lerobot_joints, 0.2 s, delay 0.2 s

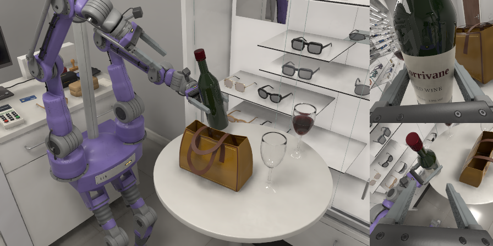R joints -13 -4 33 34 50 154, 380 11 1408, 44 56 -70, 48 -81 -33, 60. L joints 6 -20 100 109 21 58, 507 145 1231, 97 -25 -1, -25 -94 -22, 71. Torso joints 292. Camera 1143 -686 1803, -59 62 -53, 74 67 -3
{"right_j1.pos": -12.8, "right_j2.pos": -3.5, "right_j3.pos": 33.1, "right_j4.pos": 33.5, "right_j5.pos": 50.0, "right_j6.pos": 154.4, "right_grip.pos": 75, "left_j1.pos": 5.6, "left_j2.pos": -20.2, "left_j3.pos": 99.8, "left_j4.pos": 108.9, "left_j5.pos": 21.5, "left_j6.pos": 57.9, "left_grip.pos": 89, "t1.pos": 291.6}

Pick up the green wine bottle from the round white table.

{"right_j1.pos": -12.8, "right_j2.pos": -3.7, "right_j3.pos": 33.2, "right_j4.pos": 33.5, "right_j5.pos": 50.0, "right_j6.pos": 154.4, "right_grip.pos": 75, "left_j1.pos": 2.8, "left_j2.pos": -18.4, "left_j3.pos": 106.4, "left_j4.pos": 137.8, "left_j5.pos": 21.3, "left_j6.pos": 16.7, "left_grip.pos": 77, "t1.pos": 291.8}
